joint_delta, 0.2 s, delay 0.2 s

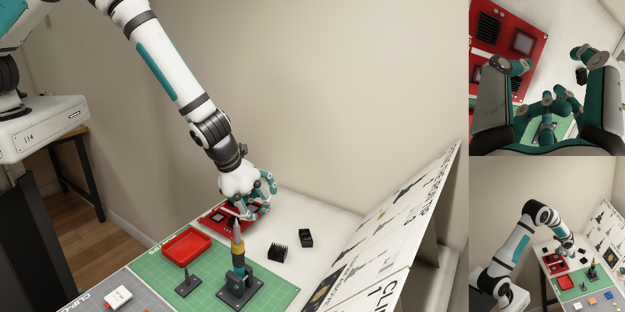R joints 7 49 101 48 16 13, 677 -20 891, 35 17 -92, 43 -90 0, 44, tips 0 -49 147, 66 -21 147, 12 17 147, -12 17 147, 20 7 93. Torso joints 781. Base. Camera 692 -627 1324, -9 90 -42, 100 8 -5

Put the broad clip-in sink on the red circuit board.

R500510472280466871499t500500500i500500500m500500500r500500500l500500500 B500500500
